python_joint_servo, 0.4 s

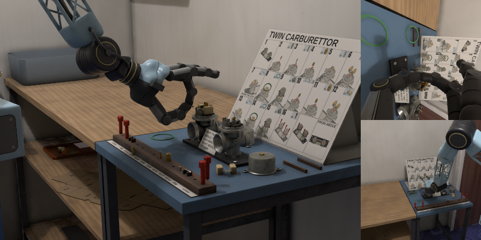R joints -58 51 -35 123 35 -32 18, 757 209 903, 84 -15 -52, 51 -11 86, 0, tips 0 -12 157, 30 95 176, 0 6 160, -30 94 176. Torso joints 510. Base. Camera -172 -953 1232, 59 77 -24, 79 -62 -3
arm.servo_j([-1.021, 0.883, -0.619, 2.141, 0.607, -0.562, 0.322])
arm.gripper.move(0.000)
arm.move_thumb(0.000, -0.012, 0.157)
arm.move_index(0.030, 0.095, 0.176)
arm.move_middle(0.000, 0.006, 0.160)
arm.move_ring(-0.030, 0.094, 0.176)
torso.move(0.510)
base.move(0.000, 0.000, 0.000)

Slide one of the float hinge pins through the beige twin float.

arm.servo_j([-1.024, 0.899, -0.618, 2.140, 0.616, -0.584, 0.325])
arm.move_thumb(0.000, -0.007, 0.155)
arm.move_middle(0.000, -0.002, 0.156)
